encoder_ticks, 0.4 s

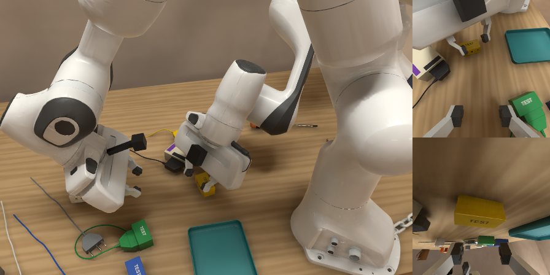R joints 56 64 15 73 -36 13 22, 352 410 55, 18 51 -84, -94 35 0, 48. L joints -23 28 0 120 8 75 6, 456 502 83, -56 -39 -73, -57 82 0, 48. Camera 82 852 631, 37 -66 -66, -87 -48 0
2684,2776,2224,2882,1635,2200,2301,48,1782,2364,2051,3415,2141,2898,2118,48

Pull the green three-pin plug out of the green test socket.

2685,2776,2222,2884,1633,2195,2304,48,1699,2384,1987,3373,2187,2921,2119,48
